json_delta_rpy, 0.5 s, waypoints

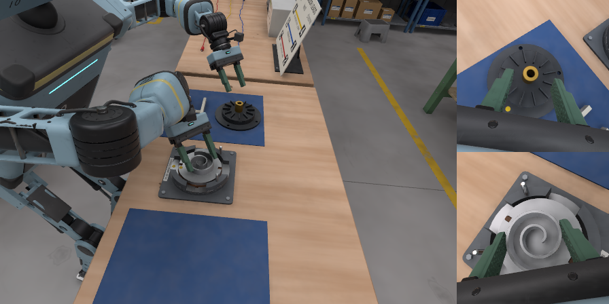R 483 19 53, 51 -35 -79, -56 -83 1, 71. L 490 338 112, 53 -39 -75, -59 -81 1, 52. Camera 666 -481 606, -16 70 -70, 96 27 6

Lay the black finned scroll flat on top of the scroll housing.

{"right": {"position": {"x": 0.0, "y": 0.0, "z": -1.0}, "grip": 0.74}, "left": {"position": {"x": 0.0, "y": 0.1, "z": -0.4}}}
